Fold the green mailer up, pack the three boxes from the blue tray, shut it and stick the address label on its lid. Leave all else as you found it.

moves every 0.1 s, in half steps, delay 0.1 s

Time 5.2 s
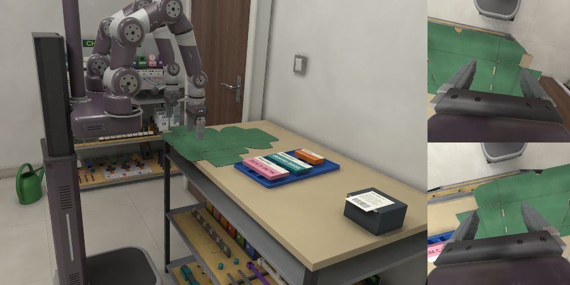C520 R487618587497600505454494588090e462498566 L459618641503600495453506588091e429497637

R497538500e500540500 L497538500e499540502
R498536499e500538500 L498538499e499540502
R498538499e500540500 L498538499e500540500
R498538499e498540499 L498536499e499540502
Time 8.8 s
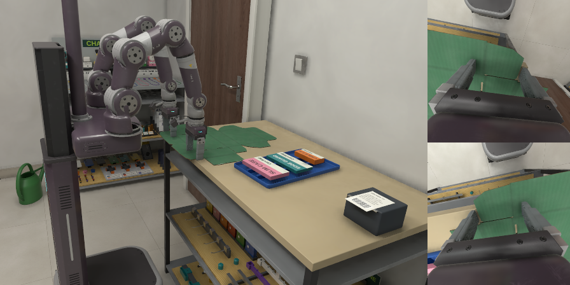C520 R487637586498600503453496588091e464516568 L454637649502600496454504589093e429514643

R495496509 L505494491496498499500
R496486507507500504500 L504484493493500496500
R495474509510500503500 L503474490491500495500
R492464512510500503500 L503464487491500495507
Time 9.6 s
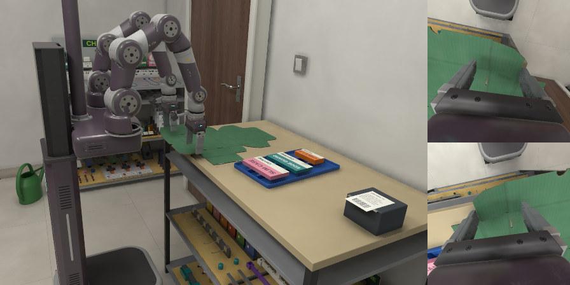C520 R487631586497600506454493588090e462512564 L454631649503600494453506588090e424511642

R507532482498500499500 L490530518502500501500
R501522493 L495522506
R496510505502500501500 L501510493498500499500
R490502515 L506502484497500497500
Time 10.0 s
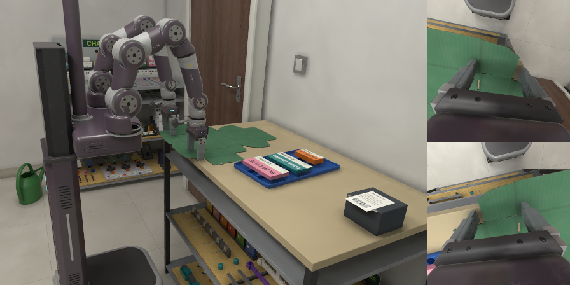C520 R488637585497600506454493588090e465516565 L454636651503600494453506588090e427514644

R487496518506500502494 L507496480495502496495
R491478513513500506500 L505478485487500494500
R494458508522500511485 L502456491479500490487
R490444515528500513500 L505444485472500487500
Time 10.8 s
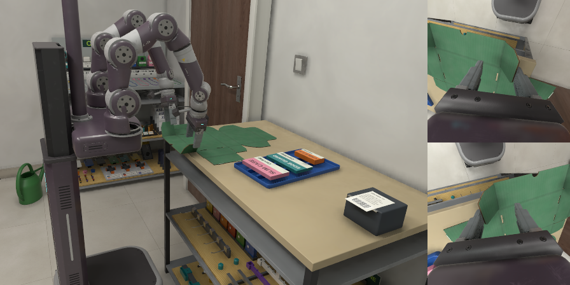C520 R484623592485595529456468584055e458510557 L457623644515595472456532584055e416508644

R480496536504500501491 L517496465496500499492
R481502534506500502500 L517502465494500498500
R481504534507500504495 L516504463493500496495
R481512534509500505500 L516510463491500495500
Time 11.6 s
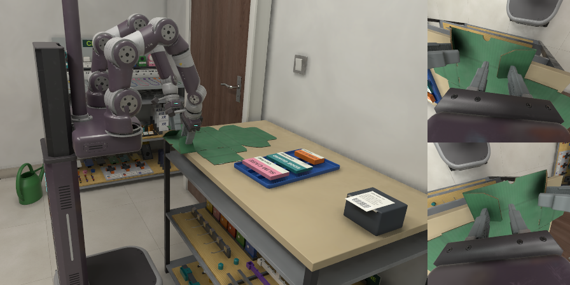C520 R477629606480591536458459581042e459516564 L465629630519591464457541581042e423514640

R494526510 L505526488498500499497
R496504502 L500504494
R498478496500500500497 L496478502
R506454484494500498500 L490454515504500501500
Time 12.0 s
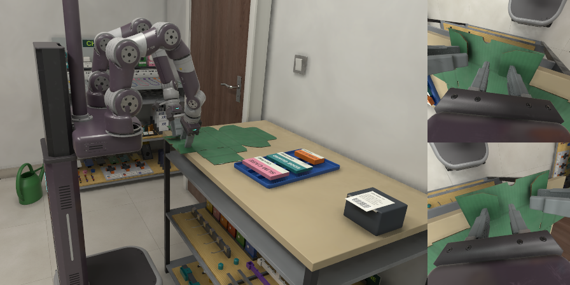C520 R476630607480591537458458580038e460517565 L465630629519591463458541581039e424515640

R511440472490500494511 L484440525510500506511
R518440460484500491500 L479440537516500509500
R527448452478500489520 L478448550522500511531
R553462453478500489500 L494462571522500511500
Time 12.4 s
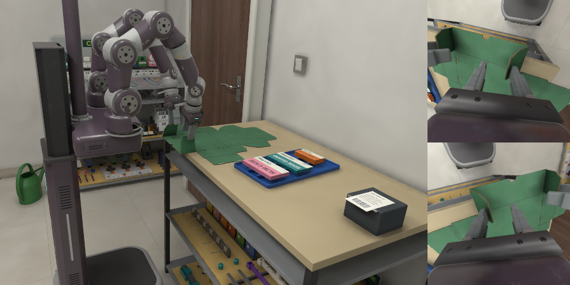C520 R481618599486595527456470584070e454507560 L461618636514595474456530585071e416505638

R578476458481500492500 L514476588519500511500
R597484467481500492500 L532484598518500510500
R604488476482500490520 L540488598516500509520
R595500497488502490500 L551500575516500503500
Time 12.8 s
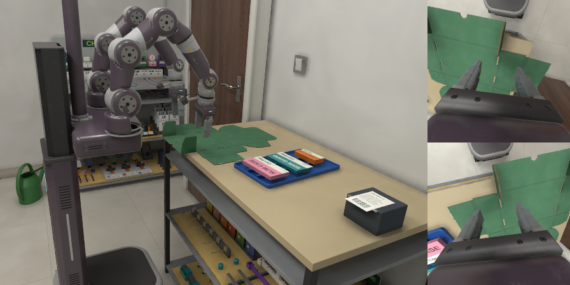C520 R500614593492599514454484587090e461508561 L467614656507599485454516587091e419506644

R582512518493502489500 L561512555514500499500
R575520530495500488500 L567522541513500498500
R572526533496500489500 L571526537511498496500
R572532535496500489500 L573530538511498496500
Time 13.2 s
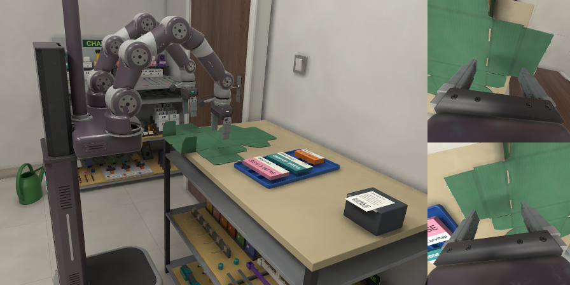C520 R516618598499599510453490588090e471515567 L481618666508600494454509588090e429514648

R572538535496500489500 L573536538511500496500
R569552533498500496500 L568554537506500500500
R562566529497500503500 L561568533499500504500
R540548518497500503500 L537548521
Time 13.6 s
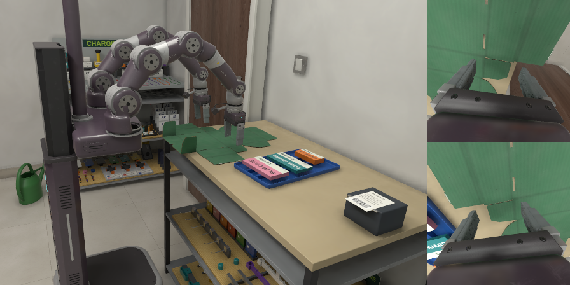C520 R531630606500600507453494588090e483530574 L496629674506600497454506588090e442529653

L512518508500500500500
hold
R494496498
L498498499
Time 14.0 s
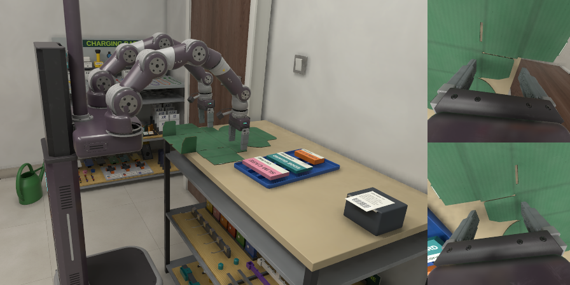C520 R533632607501600507453494588090e484532575 L497631675506600497454506588090e443531654

hold
R502500501 L503500500
R500498500
hold
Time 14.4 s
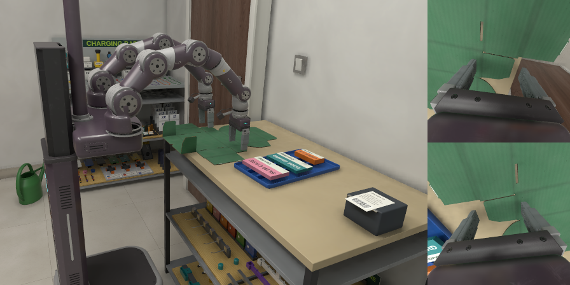C520 R533632607500600507453494588090e484532575 L498632675506600497454506588090e444532654

R498498499
hold
L500498500
R499508504499500502500 L501506498499500502500
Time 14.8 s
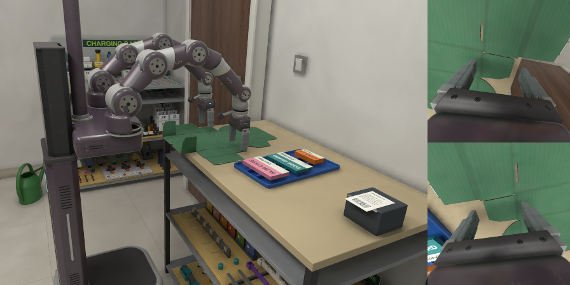C520 R533632607501600507453494588090e485532575 L498632675506600497454506588090e444532654

R498524512499502504500 L504524495497500503500
R495528515499502504500 L508530494497500503500
R494520513 L506522490
R492508512499500502500 L503508487499500502500
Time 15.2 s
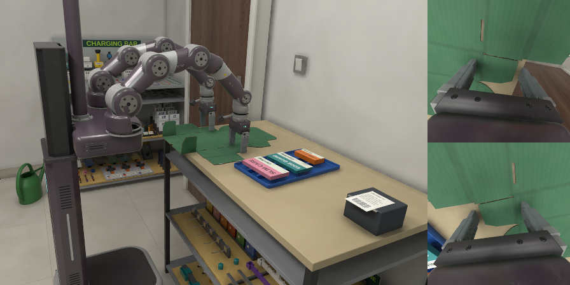C520 R533637610498600505454494589091e486537577 L499637674504600495454506588091e446536655

R490506515 L504504483
R491502513 L505502485498500499500
R495498509504500501500 L504496493
R495490506507500501500 L502488494495500496500
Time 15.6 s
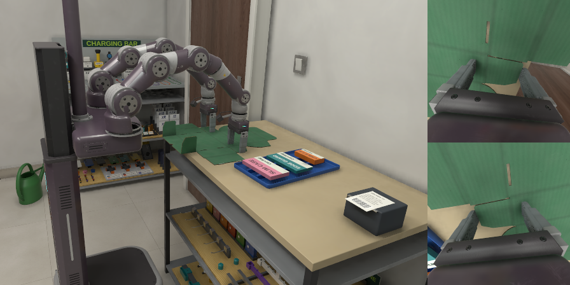C520 R532637611498600504454495589092e486538579 L500637673503600496454505588092e447537654

R495478506508500499500 L501478493495500493500
R494468508510500498500 L501470490494500492500
R490462512511500499500 L502462486494500492500
R495472506 L501472493497500495500
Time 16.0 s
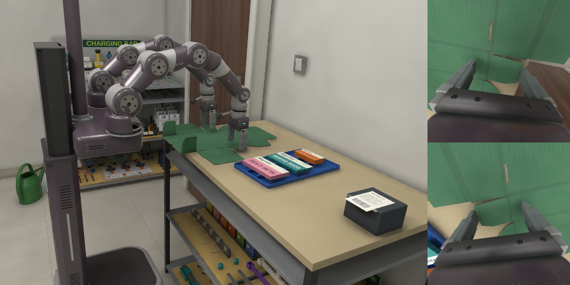C520 R532631612499600509454492588093e484533577 L500631672507600494454509588093e444532653

R505496488498500499500 L494496510503500500500
R511518478494500498500 L489520522505500504500
R511530478496500502500 L486532522500500506500
R503528487497500503500 L491528511
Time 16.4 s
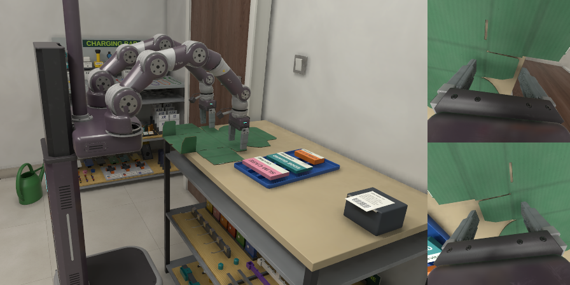C520 R533634609499600507454494588090e486535576 L499634675505600495454506588090e445534655

R498516499500500503500 L498516499499500502500
R491504511 L503504487497500500500
R489498517504500501500 L507498480497500497500
R489486517510500503495 L507486482492500494495
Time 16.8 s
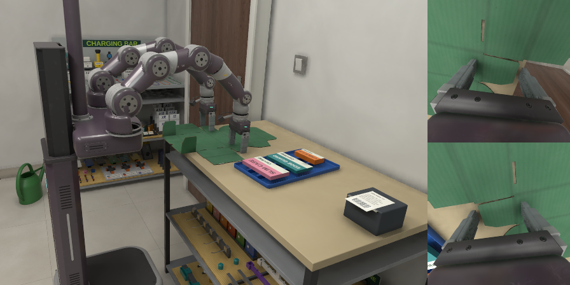C520 R532637610497600507454492588090e486537577 L500636673505600493454508588090e446536655

R494466510519500506500 L503466490485500487500
R494450510526500506487 L503450487479500482487
R489442517533498507500 L506442481476502479500
R482452527530498508487 L510452469476504482486
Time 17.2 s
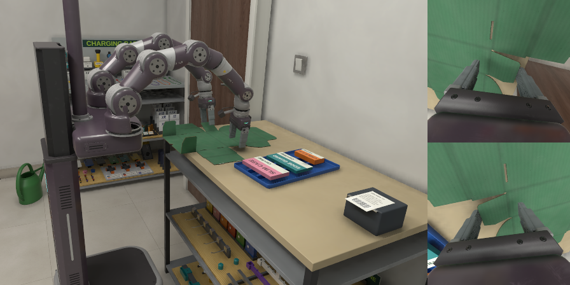C520 R531627612493597524454476585075e485531572 L500627672516597481456524586076e441530657

R484468528522498505500 L513466472482502487500
R484480528513498503489 L515478470489500491490
R480490533 L514490465
R479498534503500503492 L516498463497500497492
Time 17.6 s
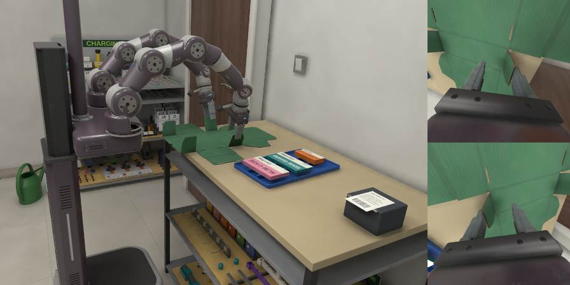C520 R528622619490594533454466582054e483528572 L504622665522594473458534584055e440527655

R480502536505500504500 L516502463494502498500
R483508535507500504495 L517508465491502498495
R481516534509500505500 L517516465490500497500
R481524531506498508500 L516524466490500499500
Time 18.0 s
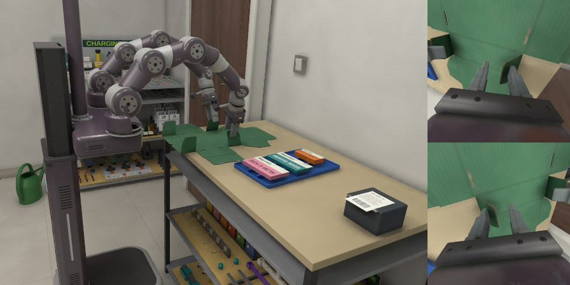C520 R524625626487592537455461581042e483531575 L508624658524592468459539583042e442530653

R484530528503498508500 L513530469492500501500
R488532524503500505500 L509534477493500502500
R490532515502500504500 L506532484496500502500
R495516506500500503497 L502516491499500502497
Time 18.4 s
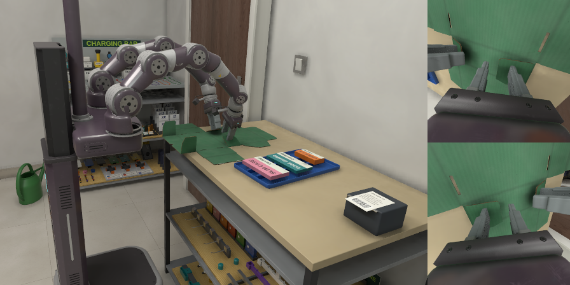C520 R521632631482591538457458580042e485537579 L511631652522590464459542581042e446536653

R497492500501500498500 L498492499501500498500
R502466491500502494500 L494464508505500497500
R507444477496502489500 L486444520511500496500
R514436465489500485511 L480438533517500499511
